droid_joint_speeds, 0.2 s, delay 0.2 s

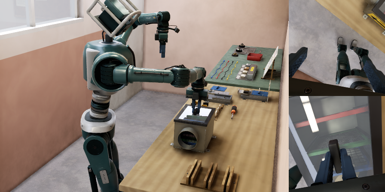R joints 91 14 -100 81 -87 80 -1, 489 -20 176, 0 0 -100, 93 -38 0, 15. L joints 151 60 -118 120 -54 99 -125, 322 258 426, 1 0 -100, 0 -100 0, 110. Torso joints 497. Base. Camera 125 -1867 870, 5 95 -31, 100 -4 3

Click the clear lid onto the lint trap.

[-0.04, -0.01, -0.02, -0.02, -0.02, -0.03, -0.01, 1.00, 0.00, -0.01, 0.00, 0.00, 0.00, 0.00, 0.00, 0.00, 0.000, 0.000, 0.000, 0.00]
